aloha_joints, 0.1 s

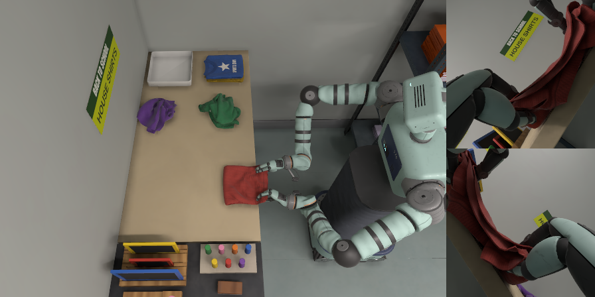R joints 87 33 -110 96 7 -101 148, 609 -39 830, 82 0 -57, 55 26 80, 4, tips 13 27 105, 17 44 106, 6 44 107. L joints 74 44 -97 101 -10 -89 135, 612 94 829, 82 0 -57, -54 27 -79, 4, tips 13 -28 105, 17 -45 106, 5 -44 107. Torso joints 186. Base. Camera 751 624 2129, 1 -52 -86, -100 0 -1
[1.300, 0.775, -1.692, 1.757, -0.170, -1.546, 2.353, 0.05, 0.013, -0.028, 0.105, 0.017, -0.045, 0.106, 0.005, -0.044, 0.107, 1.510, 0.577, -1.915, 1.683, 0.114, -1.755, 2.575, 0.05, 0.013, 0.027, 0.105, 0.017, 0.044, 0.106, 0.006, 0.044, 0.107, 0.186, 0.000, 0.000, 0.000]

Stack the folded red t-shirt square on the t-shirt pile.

[1.385, 0.827, -1.672, 1.818, -0.042, -1.472, 2.271, 0.00, 0.016, -0.057, 0.093, 0.016, -0.026, 0.097, 0.004, -0.031, 0.100, 1.608, 0.626, -1.903, 1.739, 0.209, -1.651, 2.504, 0.00, 0.016, 0.056, 0.093, 0.015, 0.024, 0.097, 0.004, 0.032, 0.101, 0.187, 0.000, 0.000, 0.000]
